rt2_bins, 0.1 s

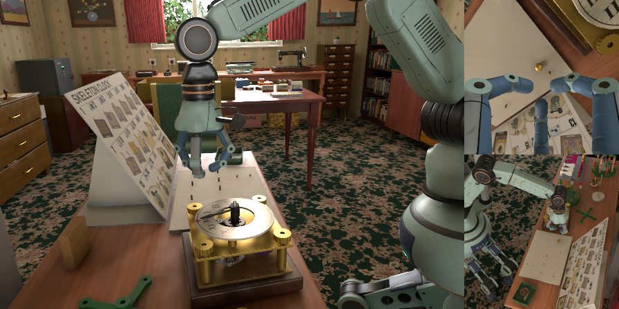R 460 264 109, -1 1 -100, 73 69 0, 25, tips 0 -21 132, 18 10 133, -18 10 132. Base. Camera 200 816 360, 32 -89 -33, -94 -33 -2

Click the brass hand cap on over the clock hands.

0 129 126 115 128 128 127 209 128 128 128 128 128 128 128 128 128 128 128 128
